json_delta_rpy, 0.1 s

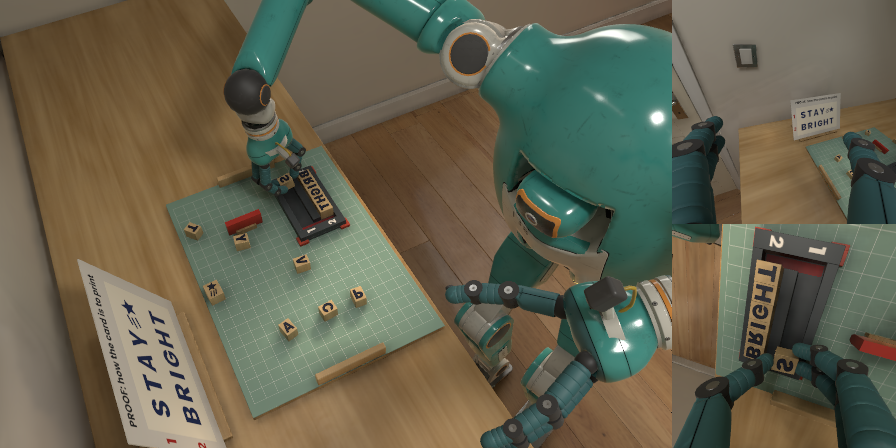R 350 -430 58, -18 1 -98, 98 3 -18, 21, tips 0 -20 146, 12 17 147, -12 19 147. L 519 135 382, 77 -54 -35, -58 -82 0, 126, tips 0 75 145, 12 -74 147, -12 -74 147. Base. Camera 759 251 904, -38 -49 -78, -75 66 -5

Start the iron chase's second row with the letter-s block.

{"right": {"position": {"x": 0.7, "y": -1.1, "z": -1.7}, "rotation": {"roll": 0.4, "pitch": -0.1, "yaw": 0.0}, "grip": 0.14}}
